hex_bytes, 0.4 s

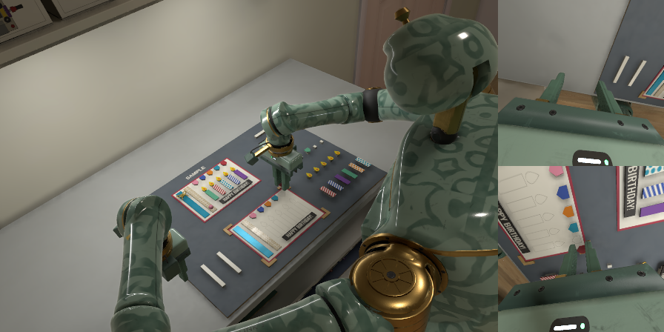R 17 854 859, 0 100 0, -69 0 73, 17. L -228 784 512, 0 100 0, 72 0 69, 60. Base. Camera 893, -6 67 74, 100 8 0

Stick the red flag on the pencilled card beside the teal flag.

87F7BC86A800800800FFF80080080080080080074C800800800
